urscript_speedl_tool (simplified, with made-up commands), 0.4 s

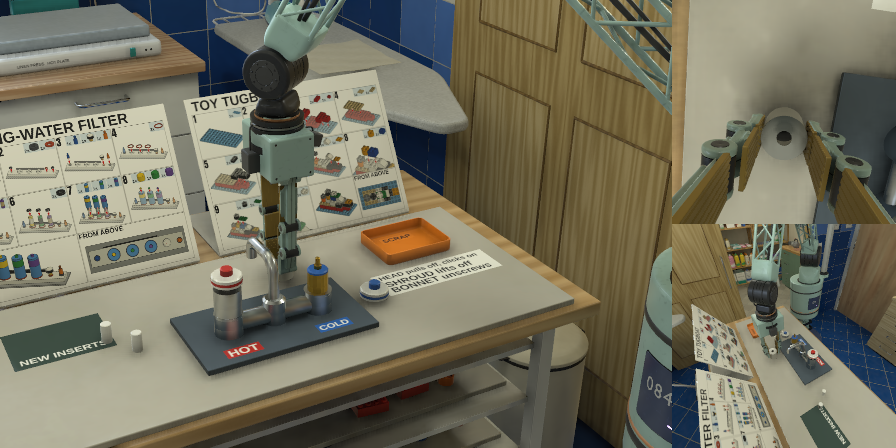R -92 824 1544, 0 100 0, 48 0 -88, 43. Camera 886, 0 44 90, 100 -1 0

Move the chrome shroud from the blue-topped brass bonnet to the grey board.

speedl(in_tool([0.000, 0.000, 0.012, 0.00, 0.00, 0.00]), a=5)
rq_move(166)
